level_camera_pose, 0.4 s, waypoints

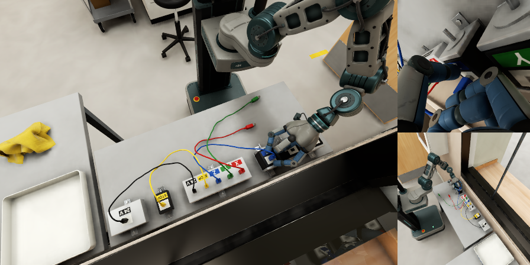R 237 641 175, -62 69 -38, 46 -7 -89, 29, tips 0 -19 154, -17 0 122, 0 29 158, 23 0 93. Base. Camera 717, -4 92 38, 100 4 0
R559660294438569462546493411029t500500500i500500500m500500500r500500500 B500500500

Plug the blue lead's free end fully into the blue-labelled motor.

R559660294438569462546493411033t500494506i493500485m500496500r501500505
